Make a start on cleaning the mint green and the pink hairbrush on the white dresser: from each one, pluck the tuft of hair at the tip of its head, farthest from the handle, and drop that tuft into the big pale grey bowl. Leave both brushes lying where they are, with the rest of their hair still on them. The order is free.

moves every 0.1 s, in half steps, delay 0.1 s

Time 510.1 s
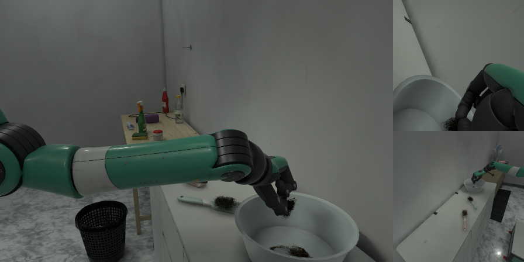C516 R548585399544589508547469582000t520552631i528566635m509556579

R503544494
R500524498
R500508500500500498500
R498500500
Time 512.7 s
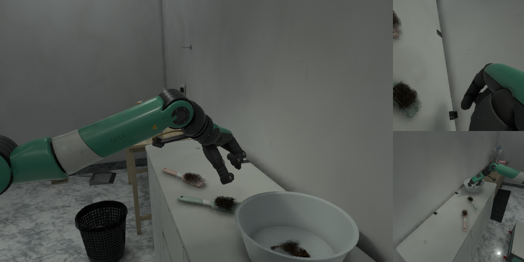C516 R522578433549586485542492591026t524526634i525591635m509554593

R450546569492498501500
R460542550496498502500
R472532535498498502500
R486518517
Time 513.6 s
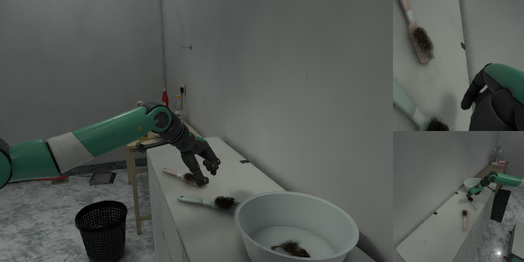C516 R508590450548585479540500592026t524526634i525591635m509554593

R500530504502500504500t500504499i500497499m500500497
R499548506503500506500t500500499i500499500m500500499
R499558506503500508500t500502499i500497499m500500499
R499560506503500506500t500500501i500499501m500500502
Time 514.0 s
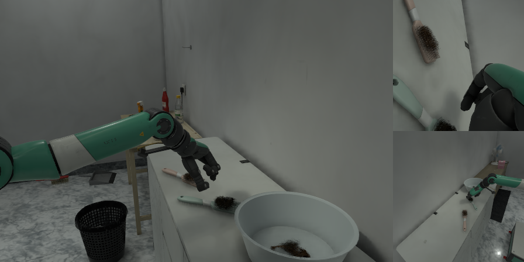C516 R508596451546587480540500592022t524529633i525588634m509554591

R500556504t500501500i500499500m500500501
R500548504i500500501m500500501
R500538502
R498526500
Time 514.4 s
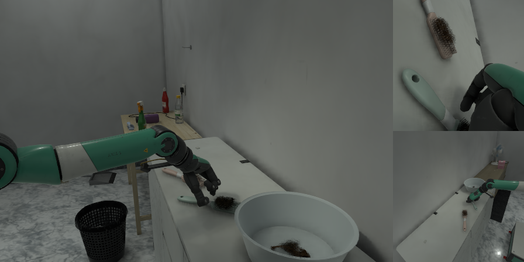C516 R508609452543588481540500592020t524530633i525587635m509554593

R498516500
R500508500t500499501
hold
hold
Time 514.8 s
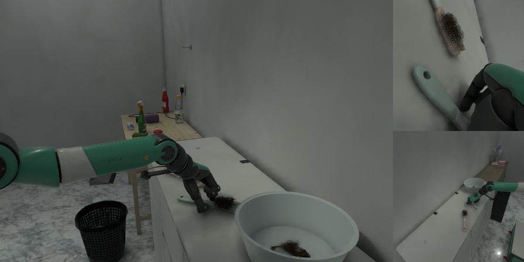C516 R508613453543588481540500592020t524530633i525587635m509554593

Rt500503500i500497500
Rt500505500i501495500
Ri501495500
Rt500503500i501495500
Ri501495500
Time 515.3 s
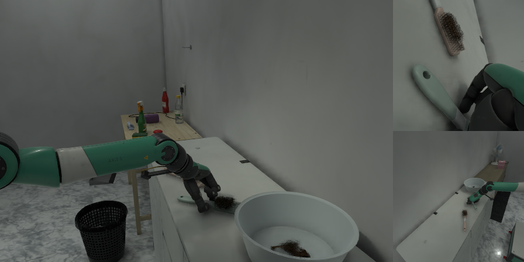C516 R508613453543588481540500592015t524533634i526582635m509554593

Rt499502500i500495500
Rt500503500i500495500
Rt500503500i500495500
Rt500504500i501495500
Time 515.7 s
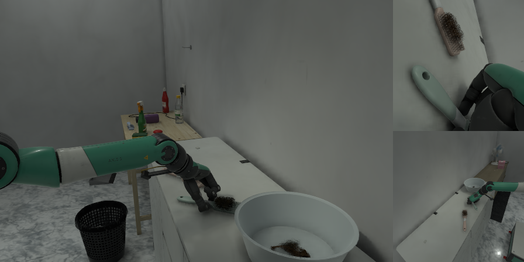C516 R508613453543588481540500592008t524536634i526576636m509554593

Rt500500499i500499499
Rt500502498i500498498m500500498
Rt501504497i501495497m500499496
Rt501505498
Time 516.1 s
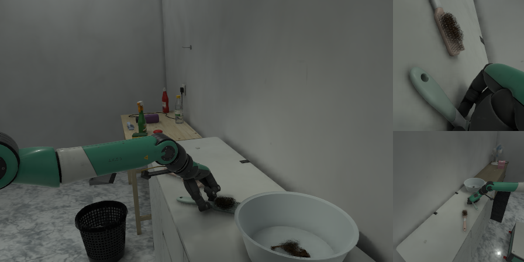C516 R508613452543588481540500592007t524537633i527574635m509554592

Rt501506498i501494498m500500496
Ri501494498m500500496
Rm500500496
Rt501507498m500500496
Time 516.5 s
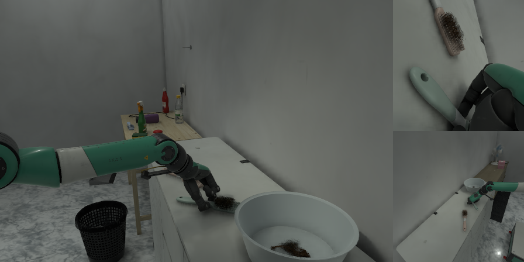C516 R508613452543588481540500592005t524538633i527573635m509554587

Rm500500496
R502498502500496500500
R506498505500490500500i501494497m500501497
R509498505500482500500
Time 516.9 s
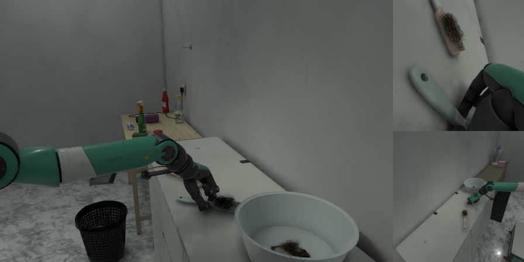C516 R508613453544588482539500592005t524538633i527573635m509554582

R513500506500474502500
R519498510500466500500m500501498
R525498513500462500500
R525500513500458502500
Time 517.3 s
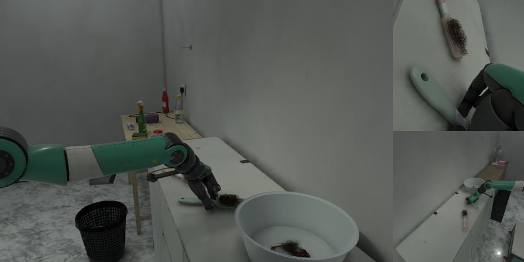C516 R511612455546588490521500598006t524538633i527573635m509555580

R527500513502456500500
R525498513502456500500
R523498511500458500500
R521498510500464500500
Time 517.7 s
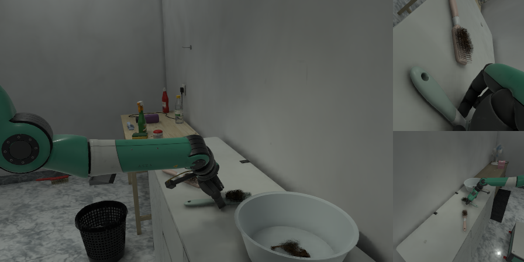C516 R517613458547588506488500599006t524538633i527573635m509556578

R517500508500470502500
R511500505500478502500
R508500503500488500500t500505499i501495498
R502502502500494500500t500502499i500498499
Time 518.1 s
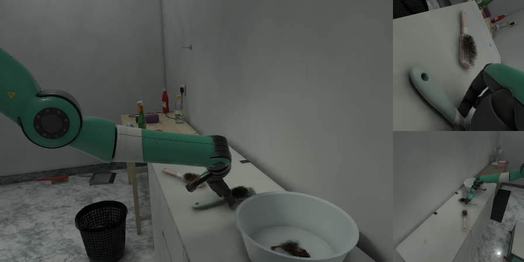C516 R520613461544588516466500594006t524538633i527573635m509556578

Rt500499500i500501500
hold
Rt501498500i500502500
Rt501497500i500502500
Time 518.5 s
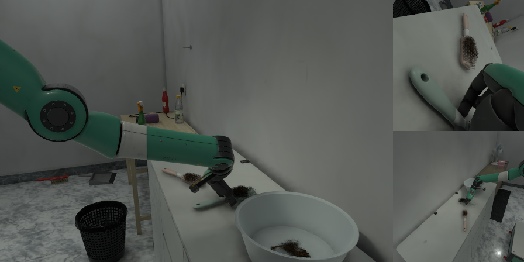C516 R521613461544588518463500593008t524537633i527575636m509556578

Rt500493502i499508500m500499502
Rt500493501i499511499m500499507
Rt500497499i499510499m500498509
Rt500501499i499504500m500499509
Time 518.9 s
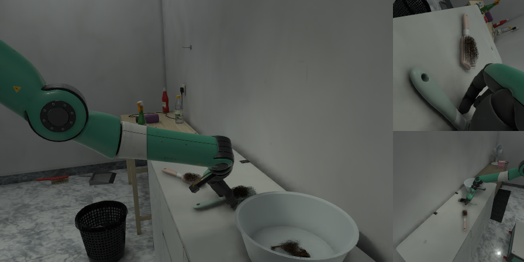C516 R521613461544588518463500593019t524529634i526584635m509554583

Rm500500507
Ri500499500
Ri500499500m500501503
hold
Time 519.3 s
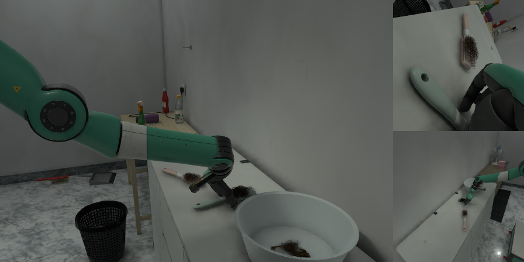C516 R521613461544588518463500593018t524531633i525586635m509554592

hold
R498474502t500494500i499505500
R493446507498504500500
R482426520498510502500t500496500
R470422533500520502500
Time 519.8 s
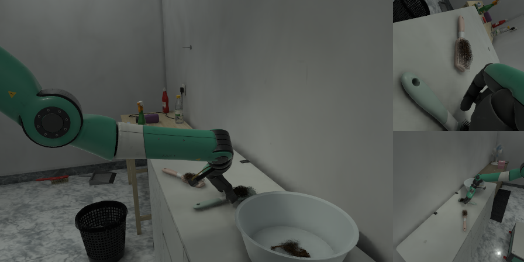C516 R520607462544588517464500593025t524527633i525589635m509554593

R463440544498542504500
R456464553496560504500
R451480561498564502500
R449492565498562498500
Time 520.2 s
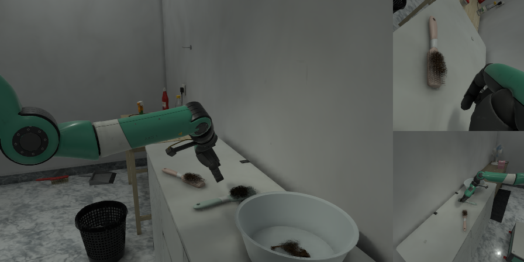C516 R512594470544590502493502600026t524526633i525591635m509554593

R446498566498560496500
R442496570497558494500
R440494572497556492500
R442492572497550490500
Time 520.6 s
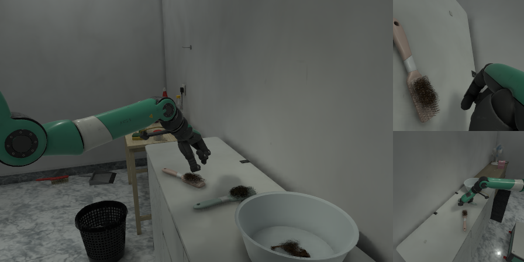C516 R500593483541589480538503592026t524526633i525591635m509554593

R444488568497538490500
R451486559499528490500
R461488544499520494500
R475490527498512496500
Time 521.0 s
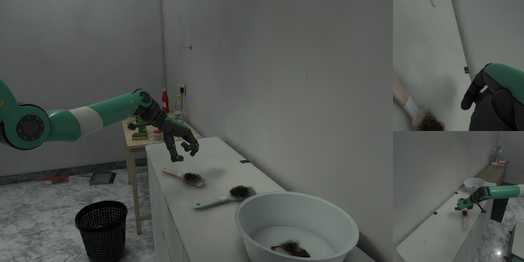C516 R488591497539586466564501576026t524526633i525591635m509554593

R489496513
hold
hold
hold
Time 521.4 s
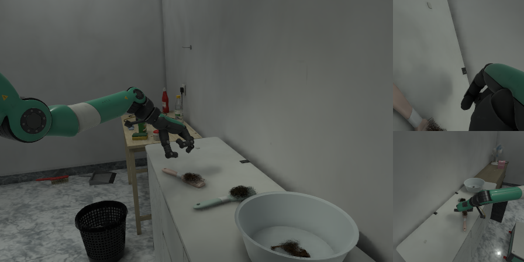C516 R485589501539585463569500573026t524526633i525591635m509554593

hold
R500516500502500502500t500503500i501497500
R498532502504502504500t500502500i500498500m500500499
R496548504505502507500t500504499i500496499m500500497
R495558506507500507500t500500499i500499500m499500500
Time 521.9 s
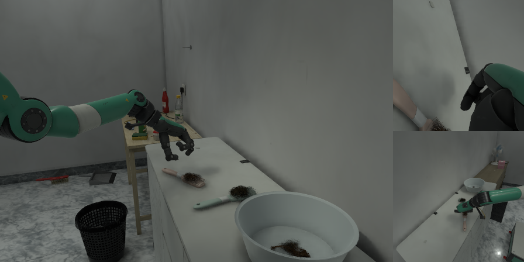C516 R485593501537586464569500572023t524527633i525589635m509554593

R498560504506500505500t500502499i500497499m499500500
R498556504504500502500t500500501i500500501m500500502
R498548504t500501500i500498500m501500500
R498540502t500500501i500501500m500500501
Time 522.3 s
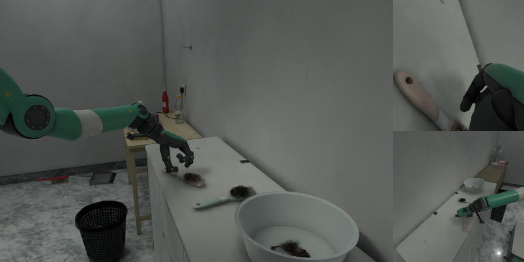C516 R484606502534588467569500572020t524529633i525586635m508554592

R498526502i500501500
R498516502
hold
hold
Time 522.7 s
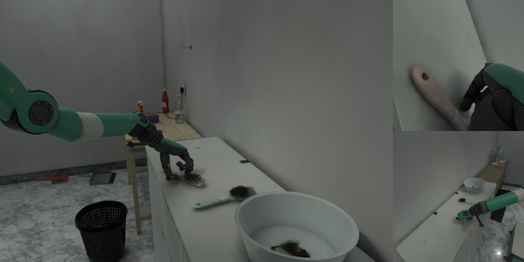C516 R483613502534588467569500572021t524529634i525587635m508554593

Rt500503499i500497500
Rt500505499i501495500
Rt500505500
Ri501495500
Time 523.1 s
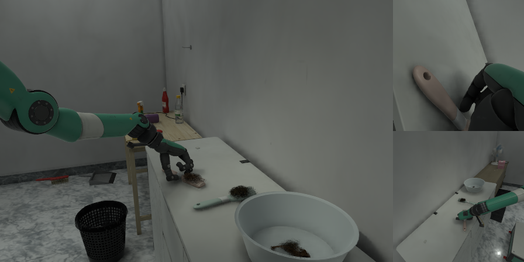C516 R483613502534588467569500572015t524533633i526584635m508554593

Ri500495500
Rt500501500i500495500
Rt499502500i500495500
Rt500503500i501495500
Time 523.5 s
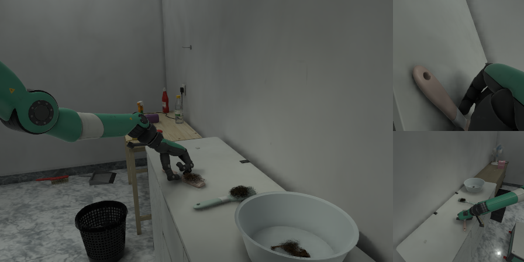C516 R483613502534588467569500572011t524535634i526578635m508554593

Rt500503500i501495500
Rt500499500i500499500
Rt500501499i500499499m500500499
Rt500504498i500497498m501500496
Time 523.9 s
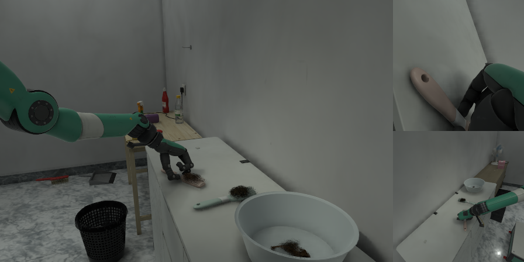C516 R483613502534588467569500572007t524537634i527575636m508554593

Rt501506497i501495497
Rm500500496
Rt501506498i501494498m500500496
Rm500500496
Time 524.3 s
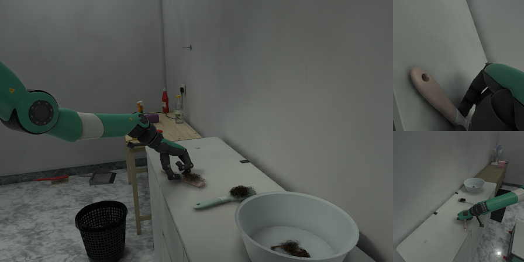C516 R483613502534588467569500572005t524538632i527574635m509554589

Rm500500496
R502500498500498500500m500500496
R504498496500496500500
R509496495500490500500m500500496
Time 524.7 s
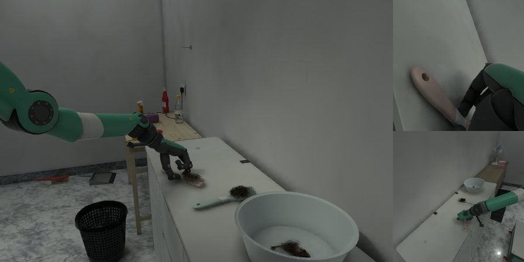C516 R484613502534588468569500573005t524538633i527573635m509555583

R515498490500482500500
R522500484500474500500
R529502477500466500500i501494497m500501499
R535500476500458500500
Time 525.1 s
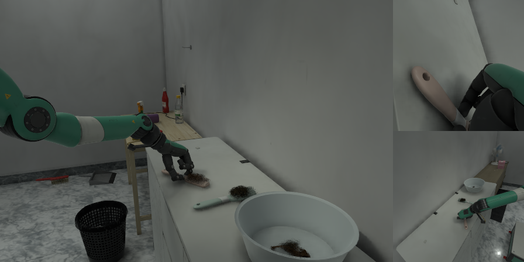C516 R487613500538588472559500581005t524538633i527573635m509555580

R537500472500454502500
R539500472502454502500
R539500472502454500500
R542498470500454500500
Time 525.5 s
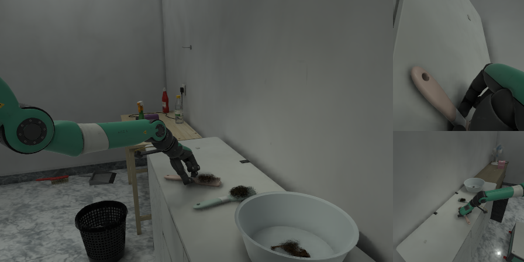C516 R495613495544588486529501596006t524538633i527573635m509555579

R541498472500454500500
R539500474500456500500
R535500476500460500500
R528498479500466502500
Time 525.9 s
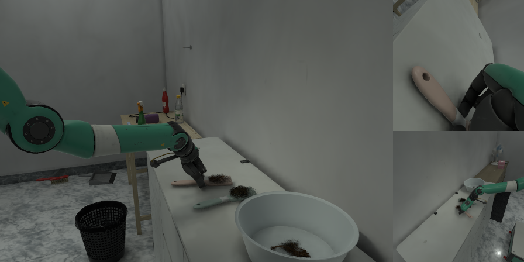C516 R505613489547588504491501600006t524538633i527573635m509555579

R520500484500474502500
R513500491500482500500
R506500497t500503499i500497499
R504500498500498500500t500499500i500501500
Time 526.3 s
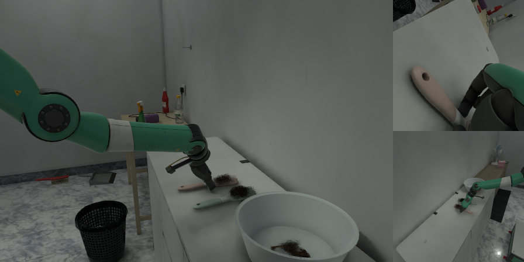C516 R508613487546588512475500597006t524538633i527573635m509555579

hold
Rt500498500i500502500
Rt500498500i500502500
Rt500496500i499503499
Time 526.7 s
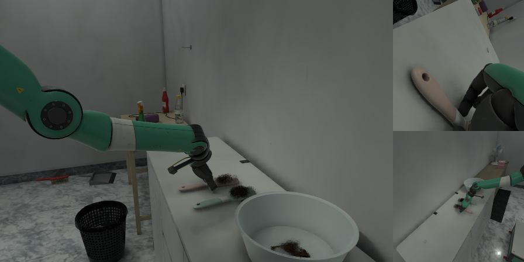C516 R509613487546588512474500597009t524536633i527576635m509555579

Rt500493501i499509499m500499506
Rt500496500i499508500m500500507
Rm500500507
Rm500500507
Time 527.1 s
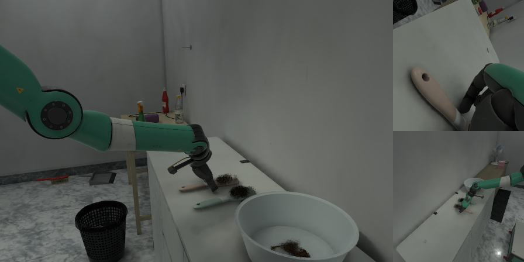C516 R509613487546588512474500597019t524530633i526584635m509555585

Ri500501500m500499506
Rm500500505
hold
Rm500500501
Ri500501500
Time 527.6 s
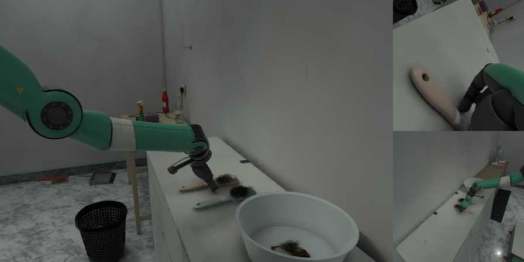C516 R509613487546588512474500597019t524531633i525585635m509555593

R498486500t500494500i499507500
R498464500t497489508i497512508
R494438495t496487515i496515517
R491418491t498486517i498510516
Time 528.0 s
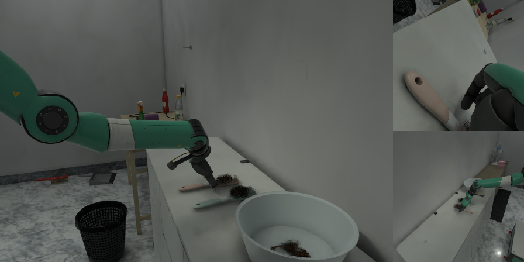C516 R509607487546588512474500597032t523522638i523595641m509554593

R482408484502500500500t501491512
R472404477504500496500i500503503
R467412470505500492500
R467428470505500492500
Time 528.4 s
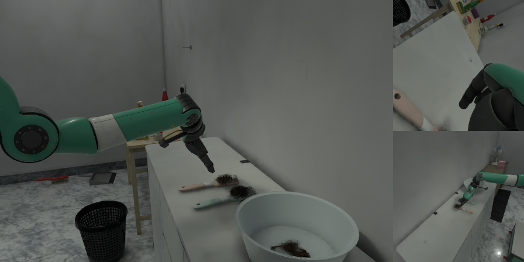C516 R503585482548586515474498597048t522511654i522605654m509554593

R471448475505500492500t499499499
R474462479505500494500
R481476486504500496500t499499500
hold
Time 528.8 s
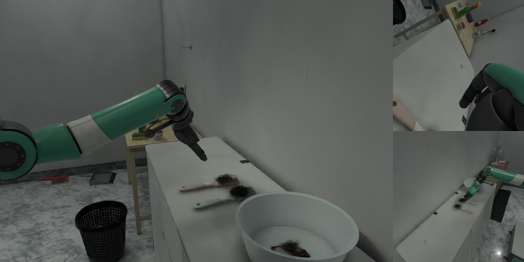C516 R498576477552584518474496596049t522511653i521606654m509554593

hold
hold
hold
hold
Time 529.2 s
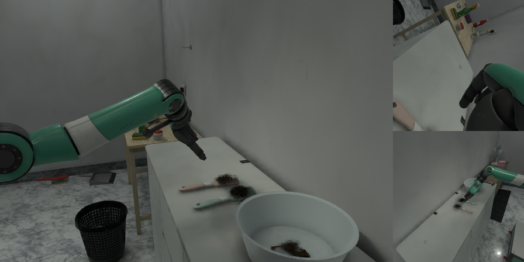C516 R497575477552583518474495596049t521510653i521606654m509554593

hold
hold
hold
hold
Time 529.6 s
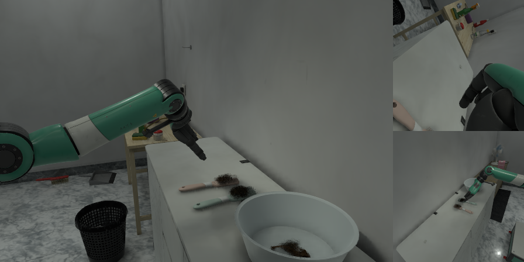C516 R497576477552583518474495596049t521510653i521606654m509554593

hold
hold
hold
hold
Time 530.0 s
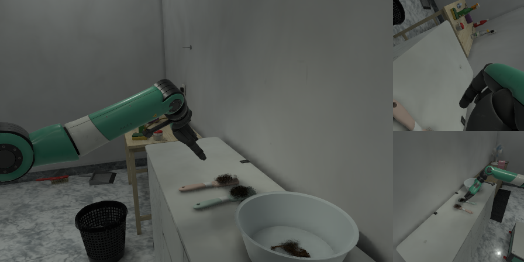C516 R497576477552583518474495596049t521510653i521606654m509554593

done
